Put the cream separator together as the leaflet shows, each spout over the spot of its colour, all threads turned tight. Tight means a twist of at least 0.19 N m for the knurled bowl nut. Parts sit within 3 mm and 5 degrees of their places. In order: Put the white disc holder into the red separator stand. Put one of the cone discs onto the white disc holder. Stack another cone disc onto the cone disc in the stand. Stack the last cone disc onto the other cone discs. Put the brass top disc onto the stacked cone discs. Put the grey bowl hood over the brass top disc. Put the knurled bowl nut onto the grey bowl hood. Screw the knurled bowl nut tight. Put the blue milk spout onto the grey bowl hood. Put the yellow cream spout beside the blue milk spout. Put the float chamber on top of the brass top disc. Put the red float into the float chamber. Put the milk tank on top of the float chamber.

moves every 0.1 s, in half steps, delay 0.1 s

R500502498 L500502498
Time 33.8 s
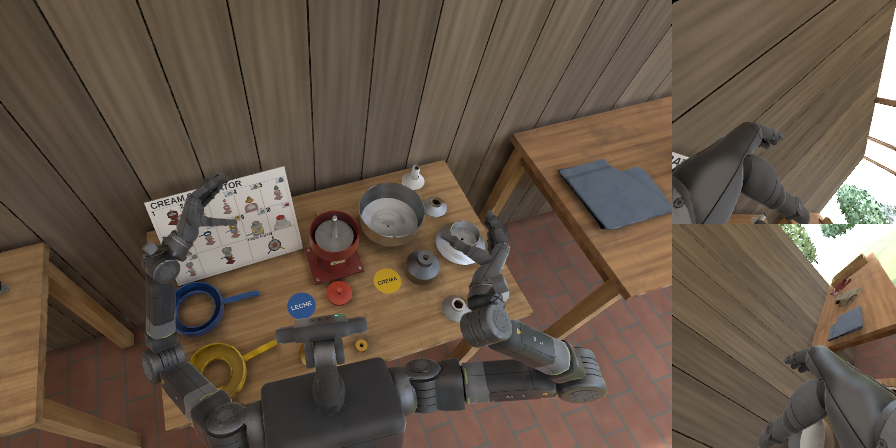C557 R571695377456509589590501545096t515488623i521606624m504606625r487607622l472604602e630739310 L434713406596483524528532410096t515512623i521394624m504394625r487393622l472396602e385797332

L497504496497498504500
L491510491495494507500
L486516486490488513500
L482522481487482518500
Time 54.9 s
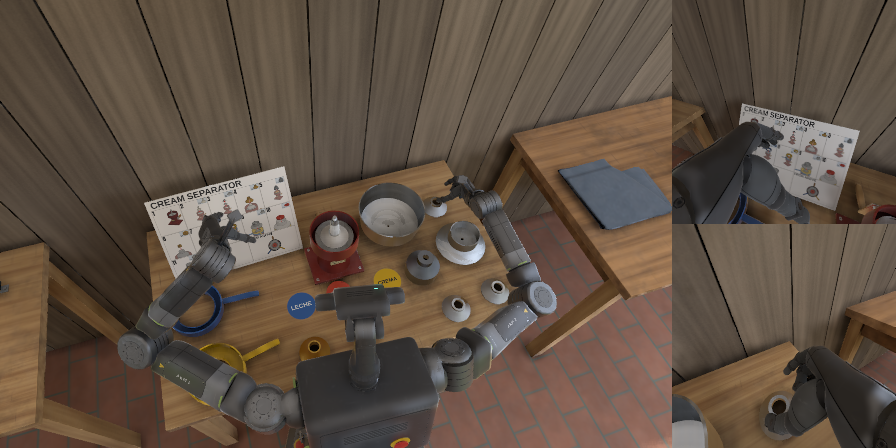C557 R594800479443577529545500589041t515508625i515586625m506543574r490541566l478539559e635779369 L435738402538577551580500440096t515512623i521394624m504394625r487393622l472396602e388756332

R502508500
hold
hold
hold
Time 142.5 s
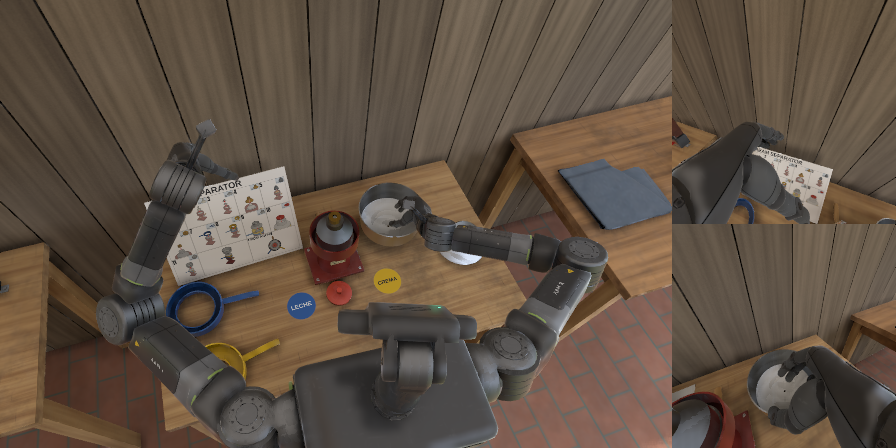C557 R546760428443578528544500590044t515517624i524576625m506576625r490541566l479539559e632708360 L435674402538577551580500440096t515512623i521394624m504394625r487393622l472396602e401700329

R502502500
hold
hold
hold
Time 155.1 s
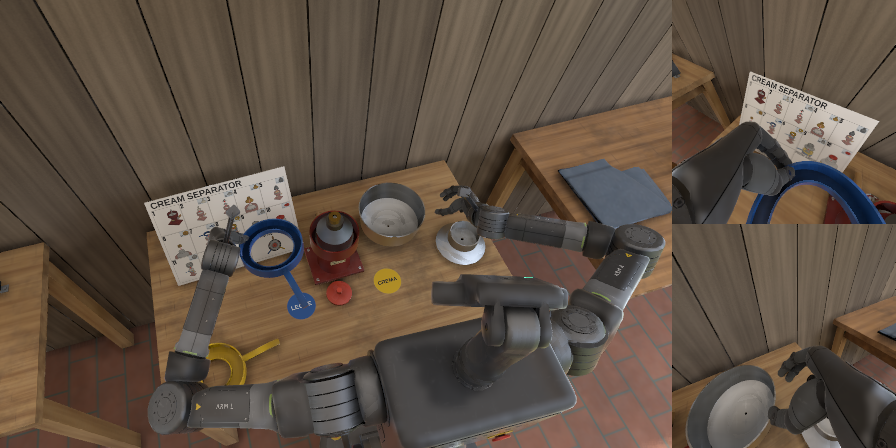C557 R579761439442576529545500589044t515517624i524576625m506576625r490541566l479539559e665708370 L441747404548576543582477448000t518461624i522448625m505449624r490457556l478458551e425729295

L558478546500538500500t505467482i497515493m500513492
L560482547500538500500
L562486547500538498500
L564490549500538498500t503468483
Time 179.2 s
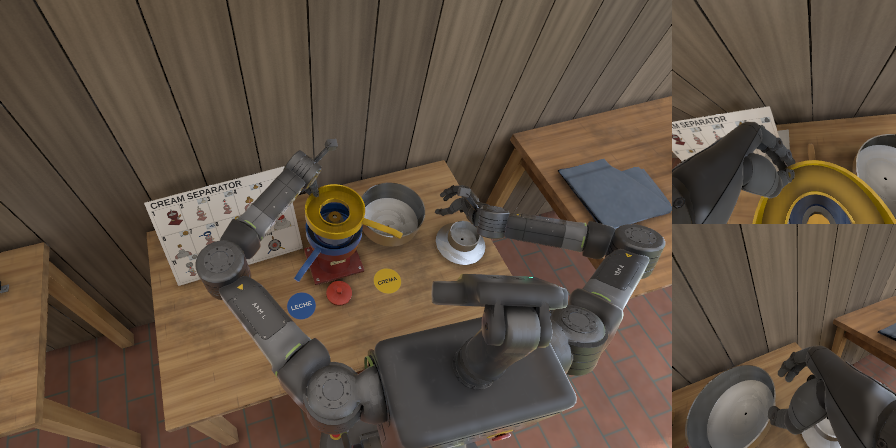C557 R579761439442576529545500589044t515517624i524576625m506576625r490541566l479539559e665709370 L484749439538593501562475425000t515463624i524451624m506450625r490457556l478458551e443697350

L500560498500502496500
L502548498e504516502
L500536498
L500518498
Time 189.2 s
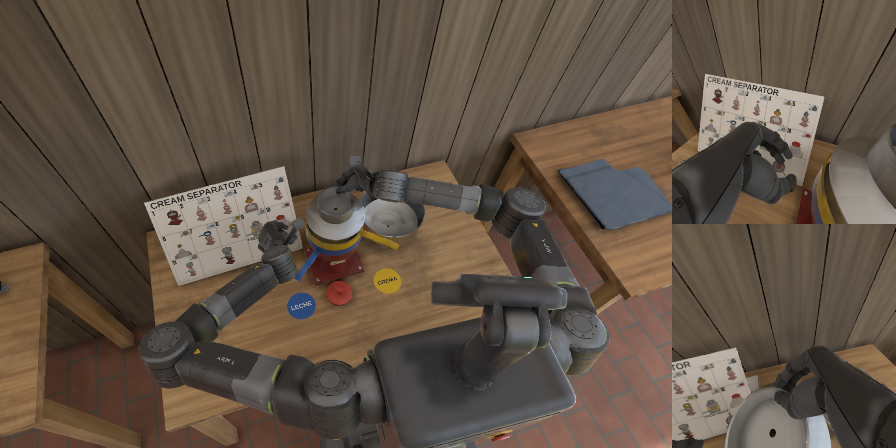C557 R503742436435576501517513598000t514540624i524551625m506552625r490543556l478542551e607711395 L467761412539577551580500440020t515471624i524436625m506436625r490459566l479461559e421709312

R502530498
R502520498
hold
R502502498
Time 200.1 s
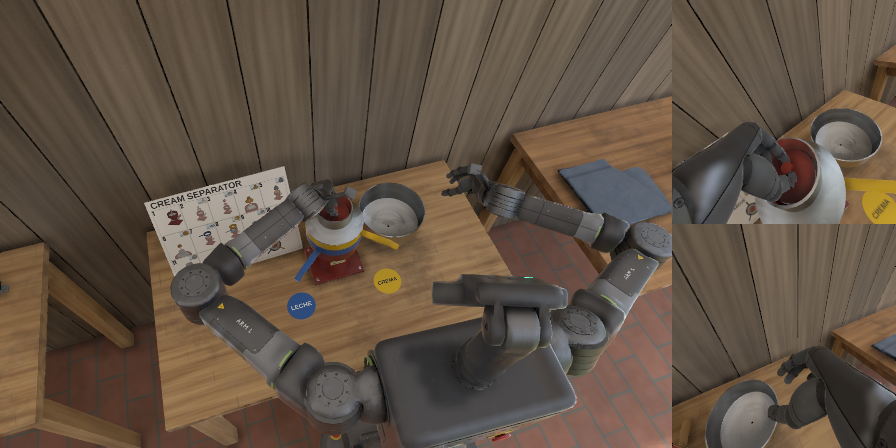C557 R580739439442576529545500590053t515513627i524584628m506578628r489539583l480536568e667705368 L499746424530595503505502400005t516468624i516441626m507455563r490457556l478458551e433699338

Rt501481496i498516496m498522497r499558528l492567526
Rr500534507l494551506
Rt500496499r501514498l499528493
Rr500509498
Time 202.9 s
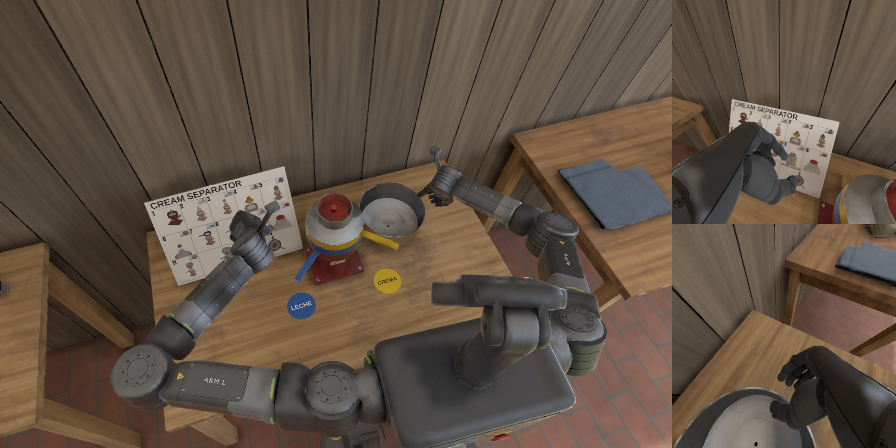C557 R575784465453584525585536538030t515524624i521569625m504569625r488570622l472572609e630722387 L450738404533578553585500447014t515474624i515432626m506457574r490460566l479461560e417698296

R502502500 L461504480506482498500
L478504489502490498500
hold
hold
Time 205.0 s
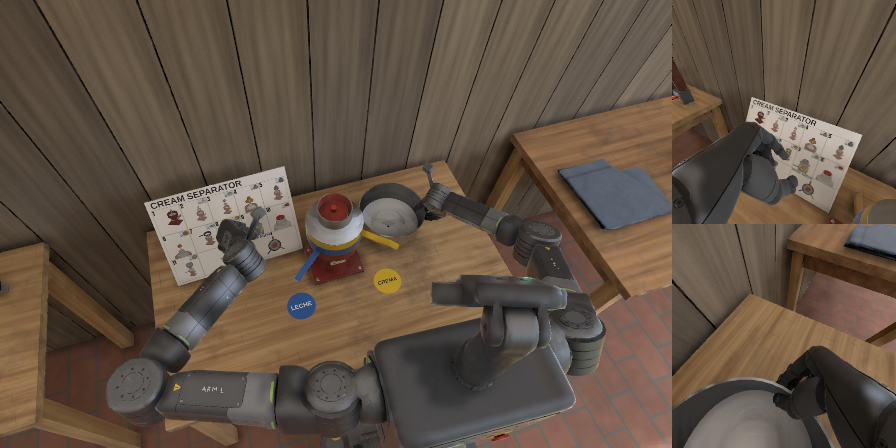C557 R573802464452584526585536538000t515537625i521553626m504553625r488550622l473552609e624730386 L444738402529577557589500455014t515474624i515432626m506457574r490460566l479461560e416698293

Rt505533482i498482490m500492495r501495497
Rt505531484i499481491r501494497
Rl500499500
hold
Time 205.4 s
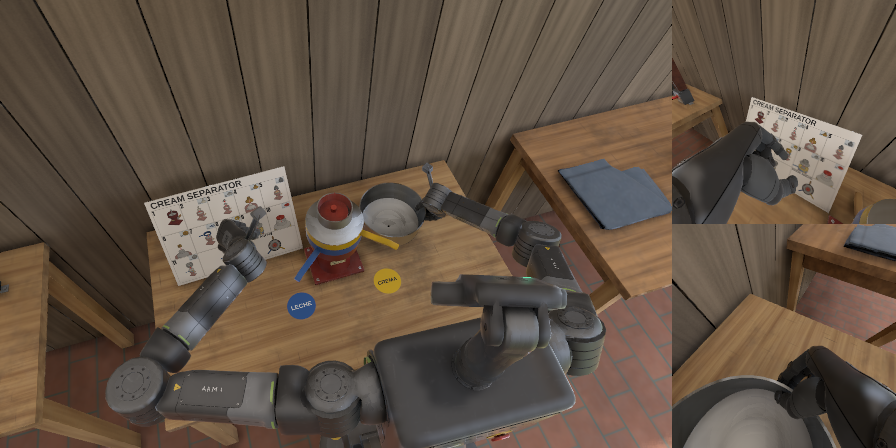C557 R573803464453584526585536538000t515541623i522553625m503553624r488550622l473551609e623730386 L444738402529577557589500455014t515474624i515432626m506457574r490460566l479461560e416698293

hold
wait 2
R502498498
hold
hold
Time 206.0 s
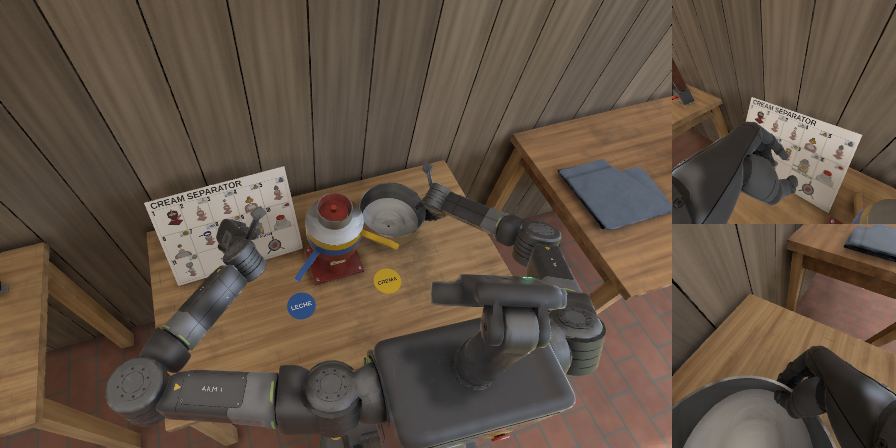C557 R573802464453584526585536538000t515541623i522553625m503553624r487550622l473550609e623730386 L444738402529577557589500455014t515474624i515432626m506457574r490460566l479461560e416698293

hold
R502478500
R502454500
R502426500498496504500
R502406500498492504500
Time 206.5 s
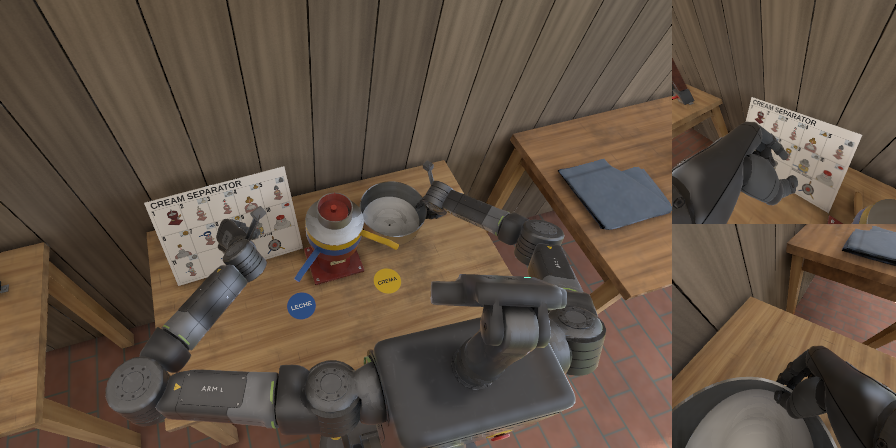C557 R573798464453584526585536538000t515541624i522552625m503553624r487550622l473550609e625728386 L444738402529577557589500455014t515474624i515432626m506457574r490460566l479461560e416698293

R502388500500488502500t503530484i497481490r501493497
R504390500500488502500e534450509
R504428500e520464507
hold
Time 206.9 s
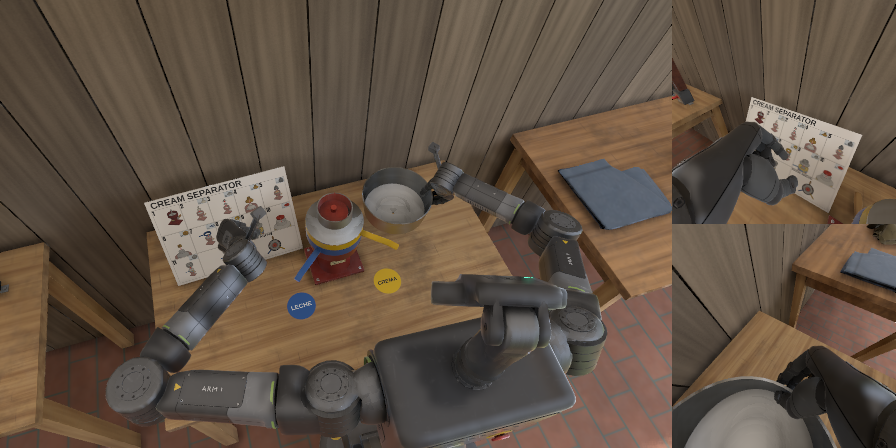C557 R573777464451584522582536544000t515541623i522552625m503553624r487550622l473550609e632720388 L444738402529577557589500455014t515474624i515432626m506457574r490460566l479461560e416698293

hold
hold
Rm501493497r502492496
hold
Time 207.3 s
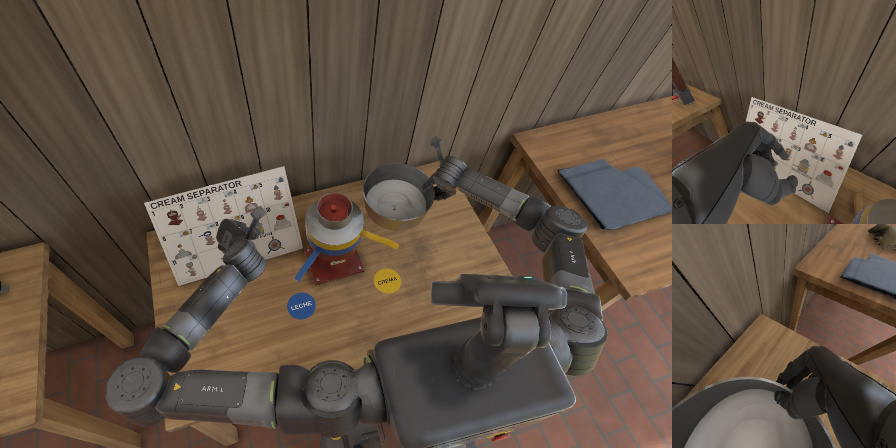C557 R573774465451584522582536545000t515541623i522552625m503553624r487550622l473550609e633718388 L444738402529577557589500455014t515474624i515432626m506457574r490460566l479461560e416698293

R500498498498500504500
R500500498
hold
hold
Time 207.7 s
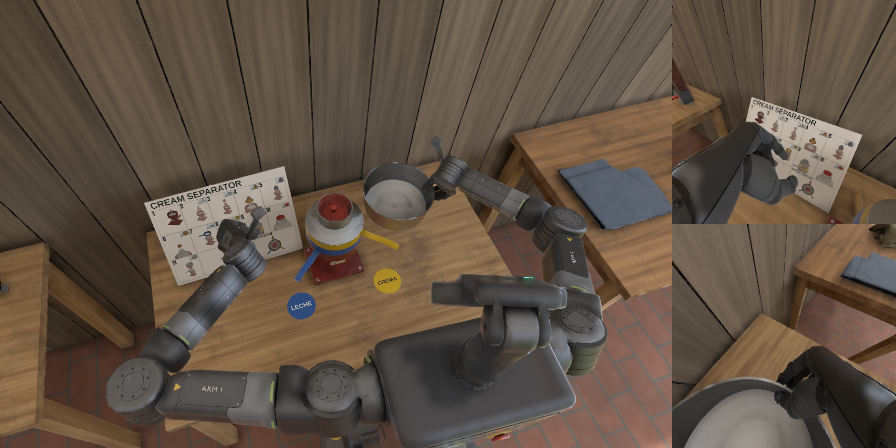C557 R573774464450584521582537545000t515541623i522552625m503553624r487549622l473550609e633718388 L444738402529577557589500455014t515474624i515432626m506457574r490460566l479461560e416698293

hold
L516500505498506502500
L533498515496514504500
L547496522494520504500
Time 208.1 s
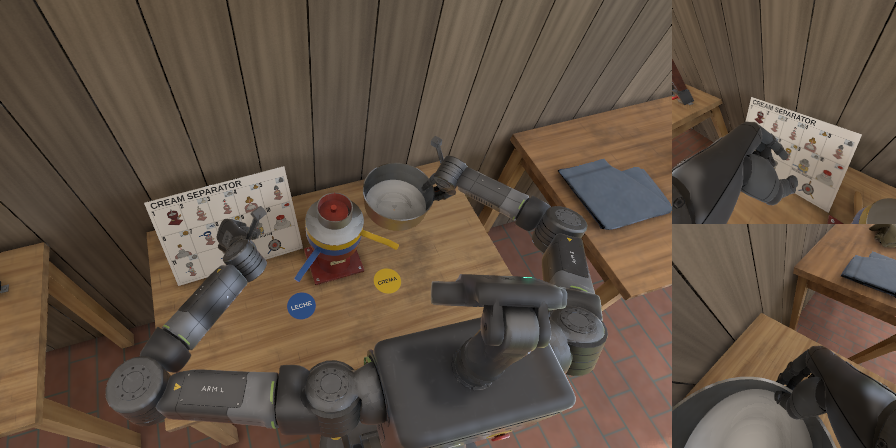C557 R573774464450584521582537545000t515541623i522552625m503553624r487549622l473550609e633718388 L445738402530577556588500453014t515474624i515432626m506457574r490460566l479461560e416698293

L553496526492526504500e504496540
L557496526490532506500e506494544
L557494526490534508500e506496542
L557494526492536508500e508494544
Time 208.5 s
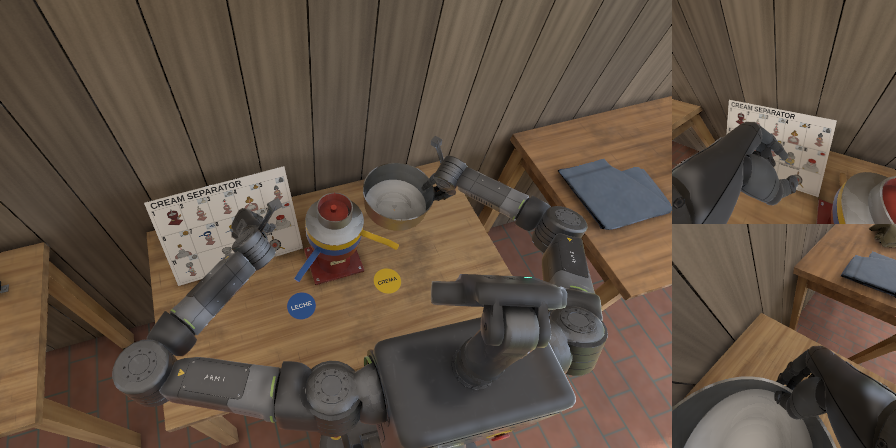C557 R573774464450584521582537545000t515541623i522552625m503553624r487549622l473550609e633718388 L456738407536581546579500438014t515474624i515432626m506457574r490460566l479461560e417698301

L555494526492536510500
L553496524492534510500
L553496524492534510500
L553496524494534510500
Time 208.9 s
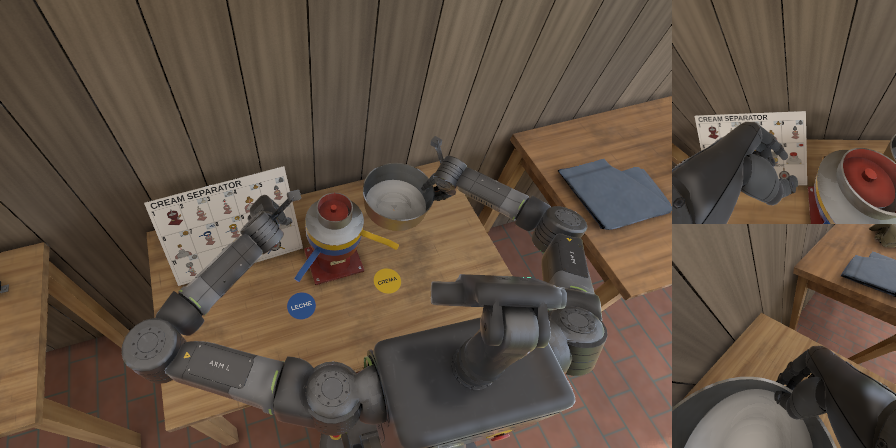C557 R573774464450584521582537545000t515541623i522552625m503553624r487549622l473550609e633718388 L467737412540586531560500420014t515474624i515432626m506457574r490460566l479461560e419697311

Rt503530485i497481491r502491495 L553498522494534510500
L553496522495536512500
L555496524495536512500
L559498525497534512500
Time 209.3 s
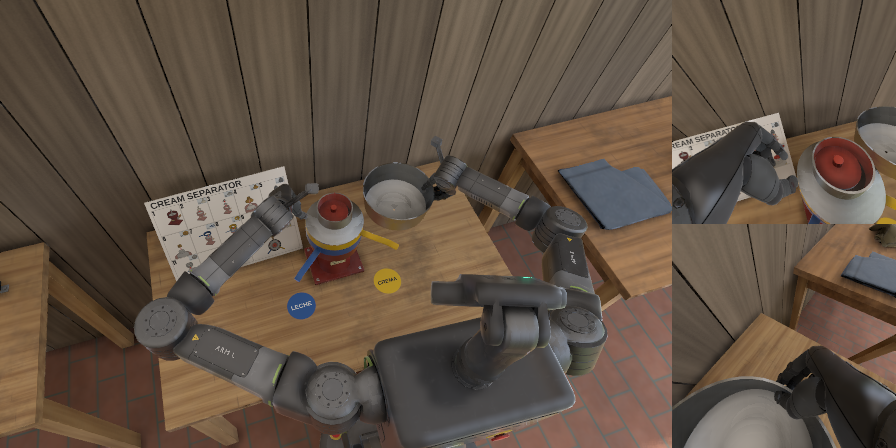C557 R573774464450584521582537545000t515540624i522552625m503553624r487549622l473550609e633718388 L479736417538591515535500406014t515474624i515432626m506457574r490460566l479461560e424695324

L561500525499534512500e530492557
L563500527499532512500e535488559
Ri497480490 L563502525498528510500e534488555
L551512518500518506500
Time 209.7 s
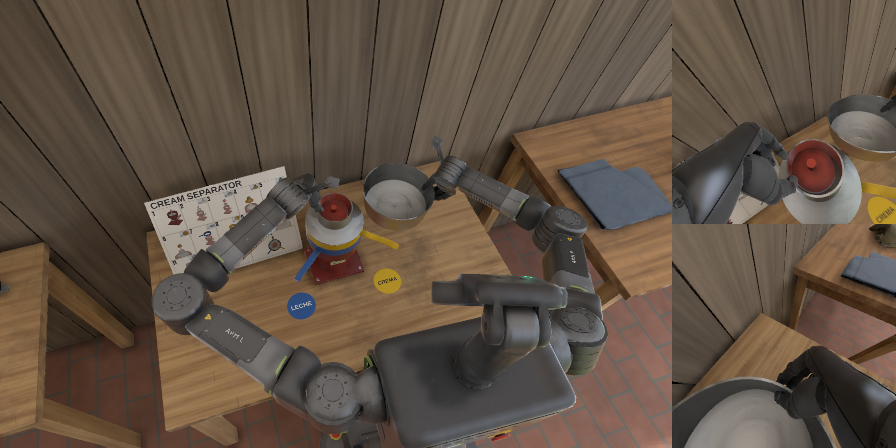C557 R573774464450584521582537545000t515540624i522552625m503553624r487549622l473550609e633718388 L492736423533594504512500401014t515474624i515432626m506457574r490460566l479461560e431693336

L534518511500510504500
L516512505
hold
L500502498
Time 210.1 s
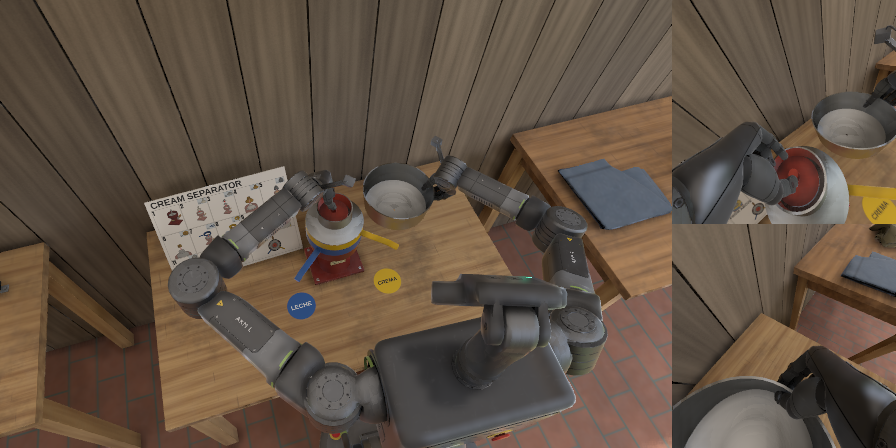C557 R573774464450584521582537545000t515540624i520552625m503553624r487549621l473550609e633718388 L498738425530595502505500400014t515474624i515432626m506457574r490460566l479461560e433694339

hold
hold
L502516498
L502532498
L502540498
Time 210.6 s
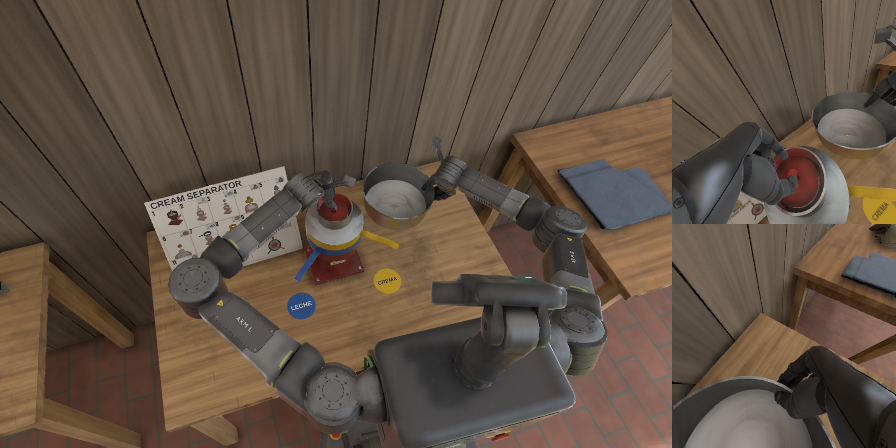C557 R573774465450584521582537545000t515540624i520552625m503553624r487549621l473550609e633718388 L498741426530595502506500400014t515474624i515432626m506457574r490460566l479461560e434696339

L502534498502500498500
L502522498
hold
hold
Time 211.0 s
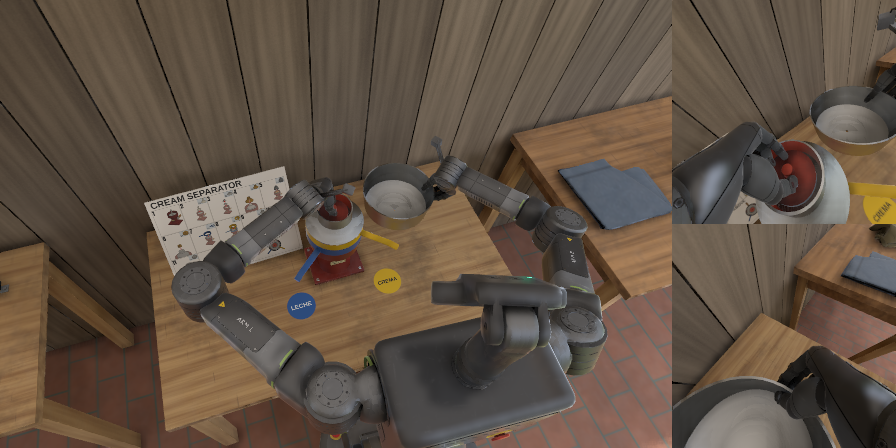C557 R573774464450584521582537545000t515540624i520552625m503553624r487549621l473550609e633718388 L499746426531595502506501400014t516474624i515432626m506457574r490460566l479461560e434698339

hold
Lt499496500i500507499
hold
Lt499495500i500506500
Lt499495500i500504500
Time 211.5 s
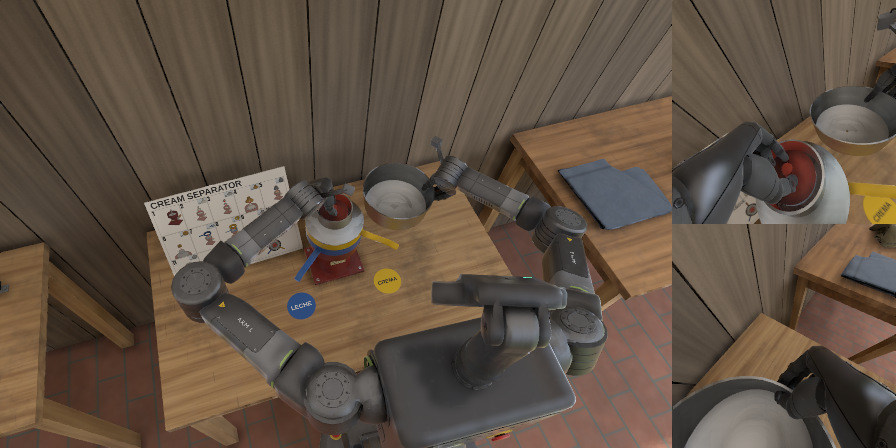C557 R573774464450584521582537545000t515540624i520552625m503553624r487549621l473550609e633718388 L499746426531595502506501400009t516472624i515438625m506457574r490460566l479461560e434698339

Li500504500
Lt499495500
Lt500497499
Lt500492498i501508498m500500498r500500499l500500499
Lt500488496i502512496m500500497r500500497l500500497
Rt502529486i499480490 Lt500486496i502513495m500500497l501500497
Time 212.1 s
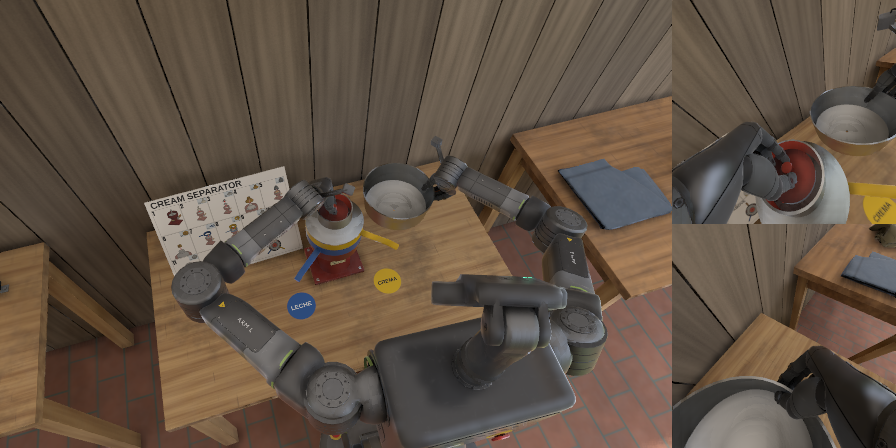C557 R573774464450584521582537545000t515540624i520552625m503553624r487549621l473550609e633718388 L499746426531595502506501400005t516469625i516441626m506457573r490460565l479461559e434698339

Lt500485496i502514495m500500497r500500497
Lm500500497r500500497l501499498
Lm500500497l500500498
Lm500500497r500500497l500500498
Lm500500497r500500497l500500498
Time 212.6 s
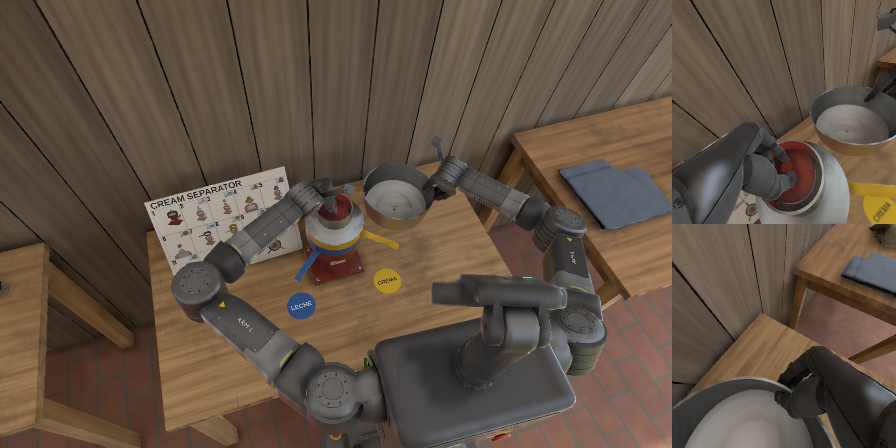C557 R573774464450584521582537545000t514540624i521552625m503553624r487549621l473550609e633718388 L499746426531595502506501400004t516468625i516441626m506456568r490460560l479460555e434698339

hold
L500500496m500500497r500499498l500499498
L502496494
L504496492
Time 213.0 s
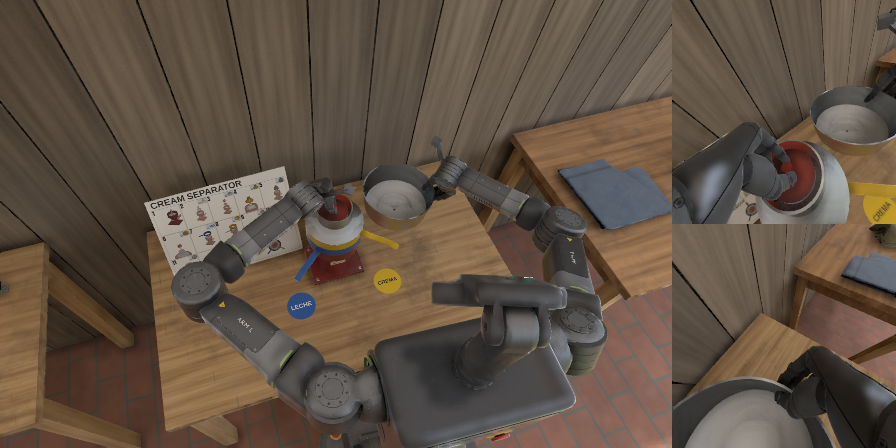C557 R573774464450584521582537545000t514540624i521552625m503553624r487549621l473550609e633718388 L499746426531595502506500400004t515468625i516441626m506456565r490460558l479459553e434698339

L504496490m500499498r499499499l500499498
L504500490t502488496i502512496
Lt502492498i501508498r500499499
L502504496t502494498i501507498m500500501r500499500l500500501
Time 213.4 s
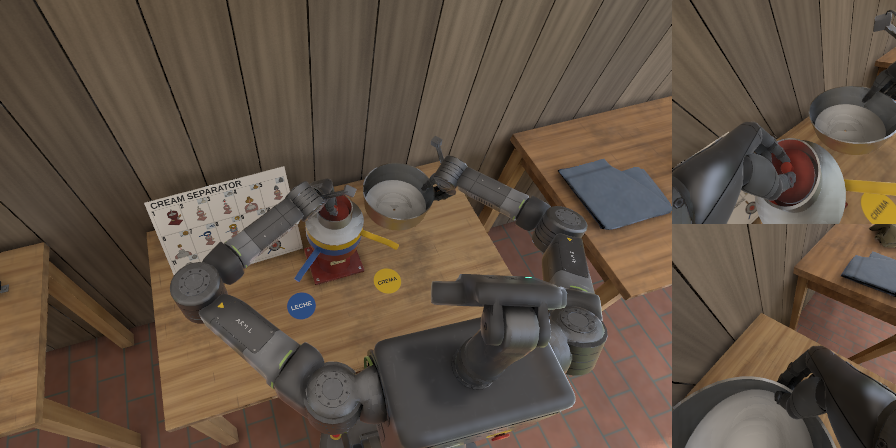C557 R573774464450584521582537545000t514540624i521552625m503553624r487549621l473550609e633718388 L499746424531595502506501400005t515468625i516441626m506455563r490458557l478458551e433698339

Lr500499501
Lm500500502l501501502
Lr500500501
hold
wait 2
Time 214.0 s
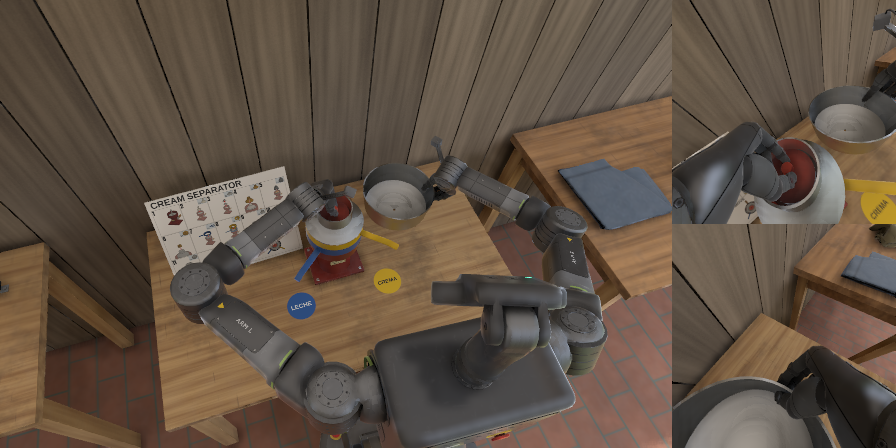C557 R573774465450584521582537545000t514540624i521552625m503553624r487549621l473550609e633718388 L499746424531595502506501400006t516469624i516441626m506455565r490458558l479459553e433698339

hold
hold
Rr503491495
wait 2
Rr501492495 Lt500496499i500503499
Lt500501500i500501500
Rr500493496 L500498496i500499500
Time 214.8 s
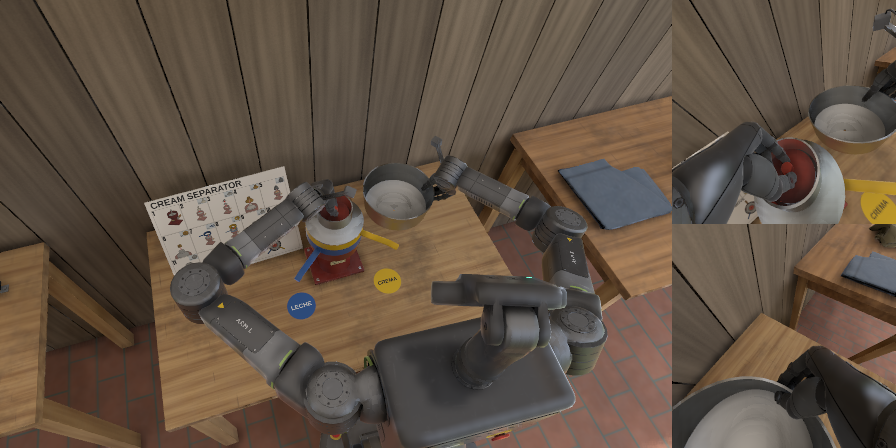C557 R573774465450584521582537545000t514540624i521552625m503553624r489549621l473550609e633718388 L499746424531595502506501400006t515469624i516440626m506455565r490458558l479459553e433698339

Lt500502500i500498500
Lt500502500i500498500
Lt500503500i499497500
Lt500505500i499493500m500501503r500500502l500500502
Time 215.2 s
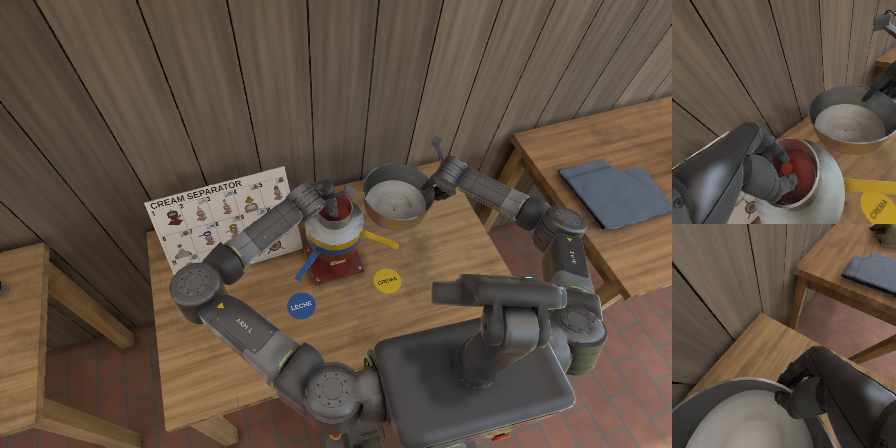C557 R573774465450584521582537545000t514540624i521552625m503553624r487549621l473550609e633718388 L499746424531595502506501400009t515471625i516439626m506455565r490458558l479459553e433698338

Lt500503500m500501505r500500503l500500503
Lt500501500m500499504r500500504l500501503
Lm500499503r500500503l500500503
Lm500500502l500500502
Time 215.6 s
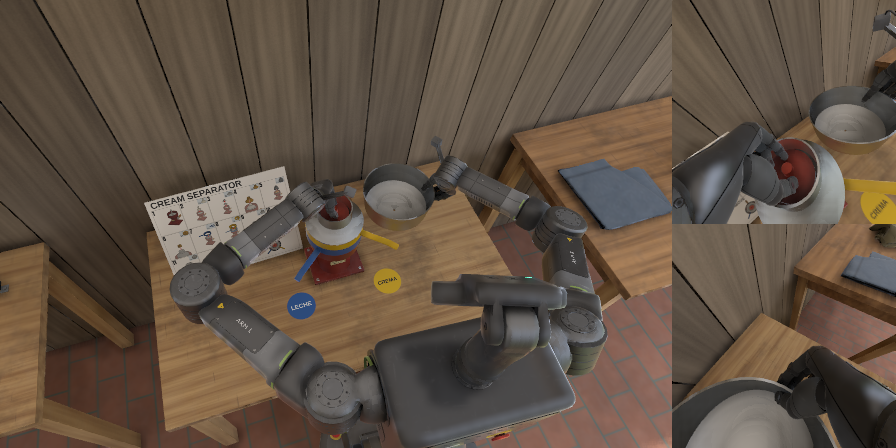C557 R573774465450584521582537545000t514540624i521552625m503553624r487549621l473550609e633718388 L499746424531595502506501400016t515475625i515432626m507456569r490458561l478460556e433698338

Lm500500502r500500502l500500502
Lm500500502
hold
Lm500500502r500501501l500501501
hold
Lm500501501r500501501
Lr500501501l501500501
Lm499501501
L500496498
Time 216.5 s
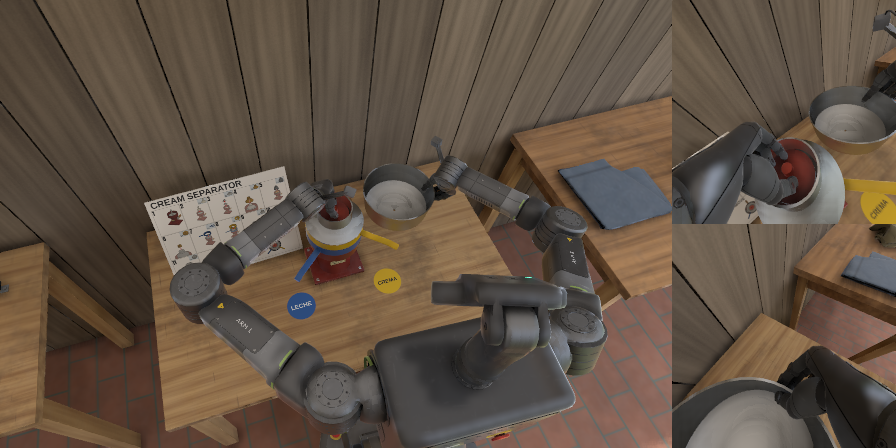C557 R573774465450584521582537545000t514540624i521552625m503553624r487549621l473550609e633718388 L499746424531595502506501400016t515475625i515432626m507456574r490460566l479461560e433698338

L498478496
Rt503529486i499479489m501494497 L490460492
L465456483500492498500
L439464473500482494500e468480453
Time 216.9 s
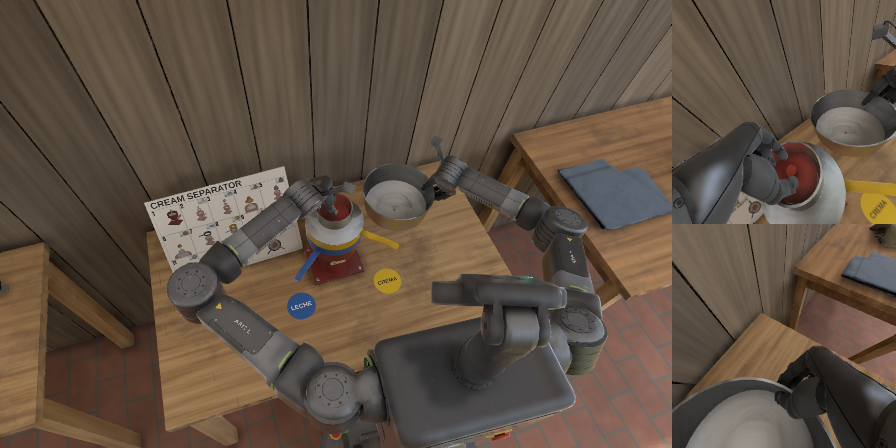C557 R573774465450584521582537545000t514540624i520552625m504553624r487549621l473550609e633718388 L498740423531595503506501400015t515475625i515432626m506457574r490460566l479461560e432696338

L427476469502472490500
L429486467501466488500
L435498469503464488500
L441500471503464488500
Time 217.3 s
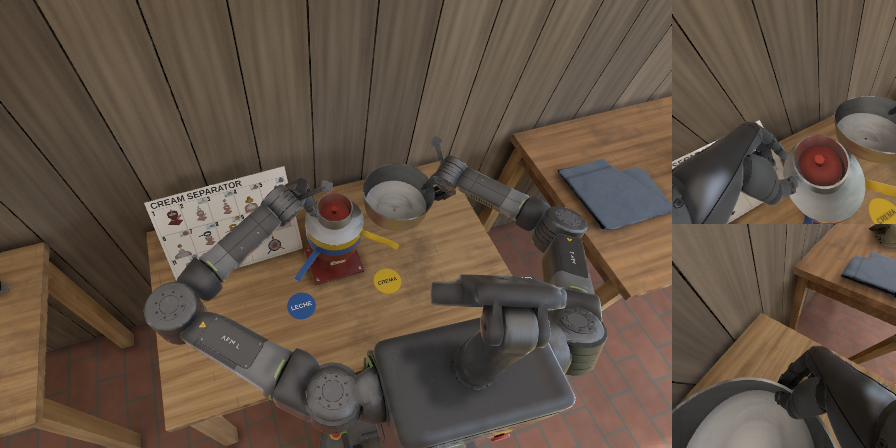C557 R573774464450584521582537545000t514540624i520552625m504553624r487549621l473550609e633718388 L483735418537592511527500404015t515475625i515432626m506457574r490460566l479461560e425694327

L445504472505464488500
L445504474505462488500
L447506474505462488500
L447504472507464488500
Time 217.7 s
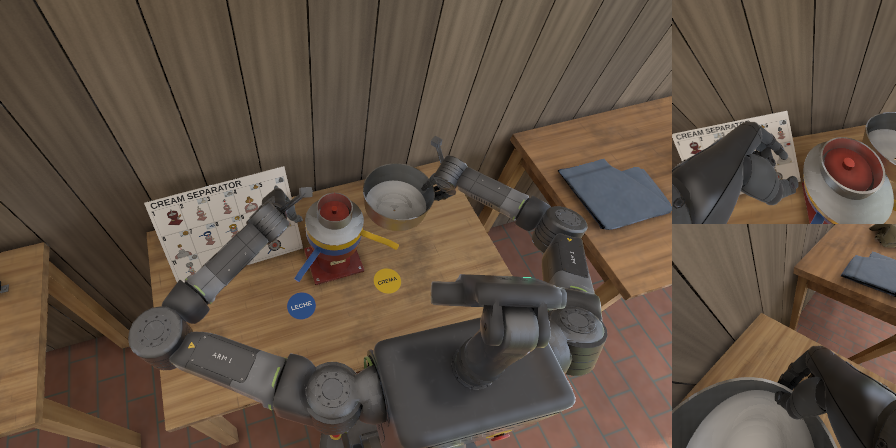C557 R573774464450584521582537545000t514540624i520552625m504553624r487549621l473550609e633718388 L472736413540588525552500414015t515475625i515432626m506457574r490460566l479461560e421696315

L449506472508464490500
L447504472508464492500e490500456
L447504472510464492500e492496458
L445506470510464492500
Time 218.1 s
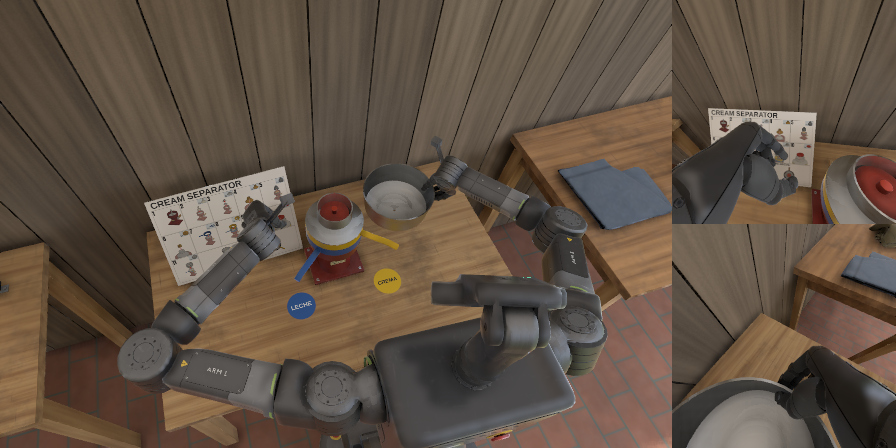C557 R573774464450584521582537545000t514540624i520552625m504553624r487549621l473550609e633718388 L460736408538583540572500430015t515475625i515432626m506457574r490460566l479461560e418697306

L443508470510464492500
L443506472510468494500
L451504476508476496500
L461504482506484498500
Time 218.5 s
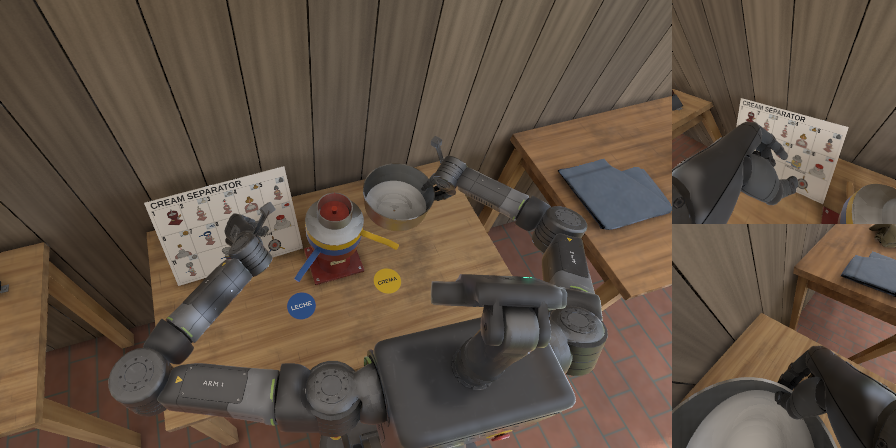C557 R573774464450584521582537545000t514540624i520552625m504553624r487549621l473550609e633718388 L447738403531578555587500451015t515475625i515432626m506457574r490460566l479461560e417697295

L480502489502490498500
L494502494500496500500
hold
hold
hold
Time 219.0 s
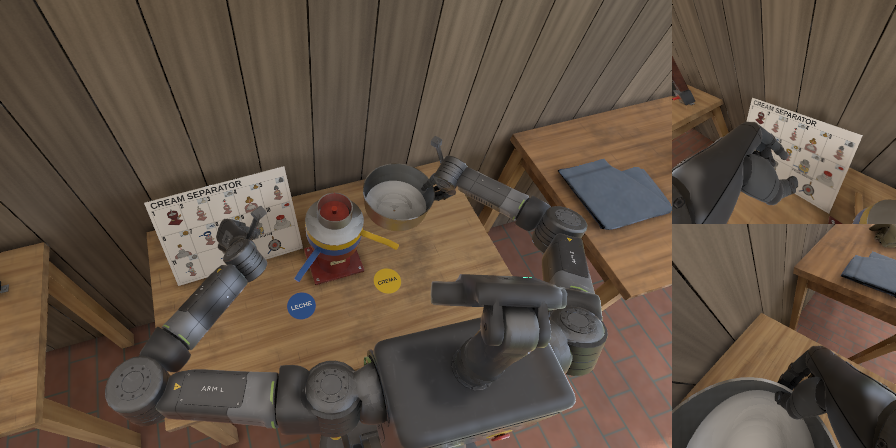C557 R573774464450584521582537545000t514540624i520552625m504553624r487549621l473550609e633718388 L444738402529577557589500455015t515475625i515432626m506457574r490460566l479461560e416697293

hold
hold
L502500500
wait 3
R502478498500498502500
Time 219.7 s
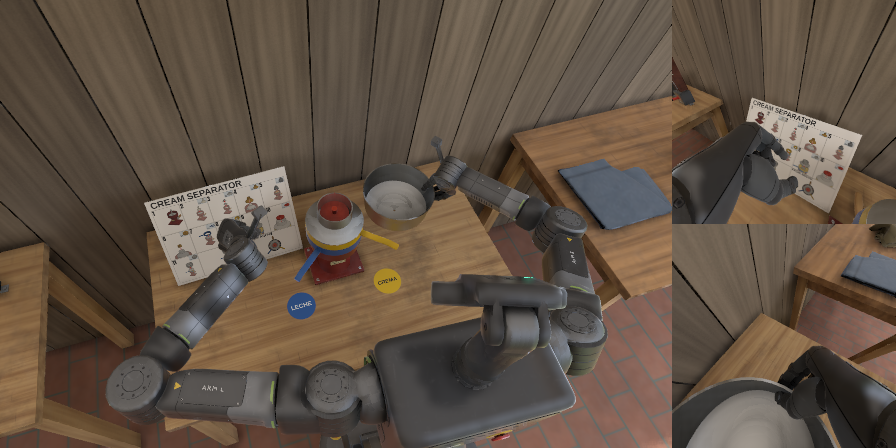C557 R573774464450584521582537545000t514540624i520552625m504553624r487549621l473550609e633718388 L444738402529577557589500455015t515475625i515432626m506457574r490460566l479461560e416697293

R502452498500496502500
R502422500498492504500
R502408498498490502500
R498390498500488502500e510448510
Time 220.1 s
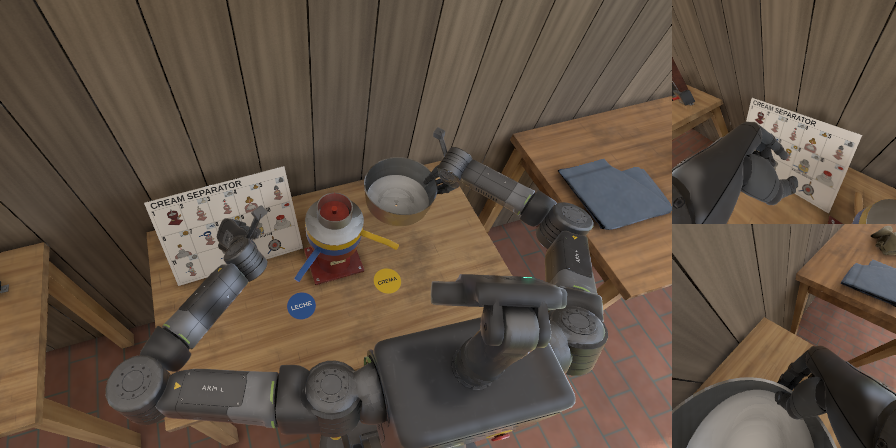C557 R573763464449584519580537548000t514540624i520552625m504553624r487549621l473550609e635715389 L444738402529577557589500455015t515475625i515432626m506457574r490460566l479461560e416697293

R494384496498486502500e506444510
R486382495498484502500e497446512
R476388489498484502500e490452510
R457394482500484502500e479454513
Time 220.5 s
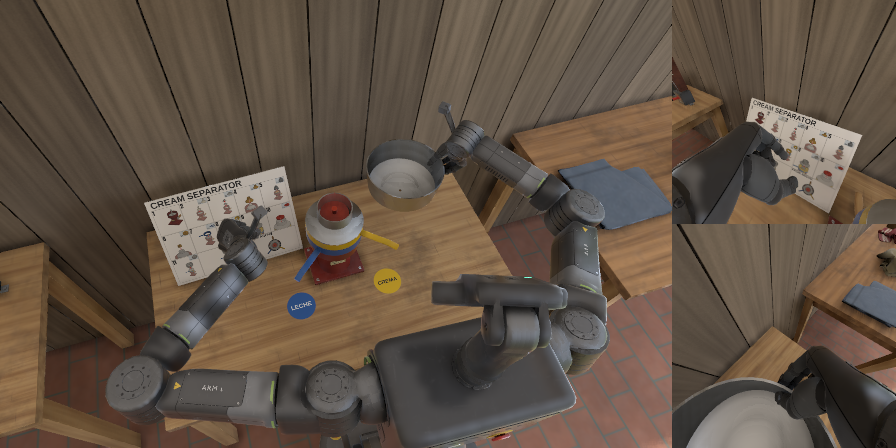C557 R571740464448584514575537556000t514540624i520552625m504553624r487549621l473550609e636704390 L444738402529577557589500455015t515475625i515432626m506457574r490460566l479461560e416697293

R443402476500482504500e469454515
R427418471498482504500 L500502498
R416430466498482502500
R404446462498484502500
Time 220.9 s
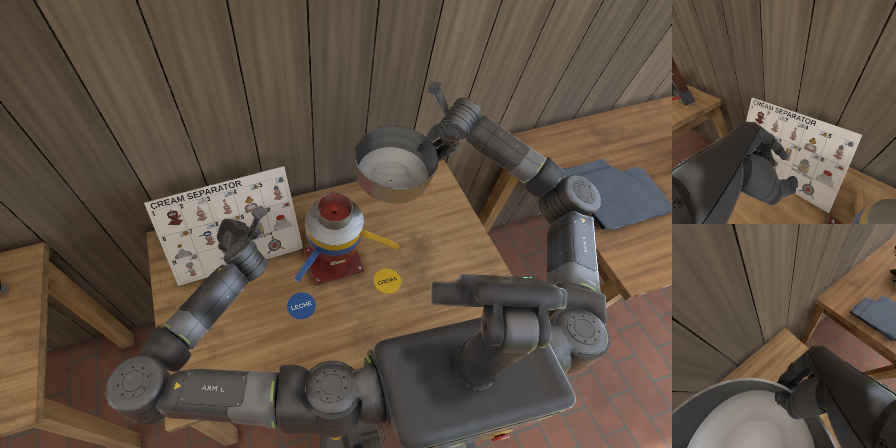C557 R555719457446584507566537566000t514540624i520552625m504553624r487549621l473550609e626693394 L444738402529577557589500455015t515475625i515432626m506457574r490460566l479461560e416697293

R400462460500484502500
R396480458500484502500
R396494456498486502500e428486509
R402508460498488502500
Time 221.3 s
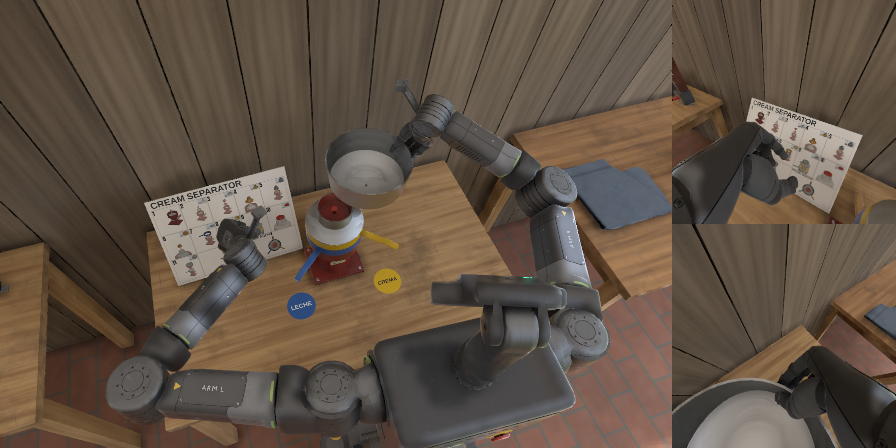C557 R536714450446584501559537572000t514540624i520552625m504553624r487549621l473550609e616691396 L444738402529577557589500455015t515475625i515432626m506457574r490460566l479461560e416697293

R412516464498490502500
R433522473
R457520482498496502500
R482512491
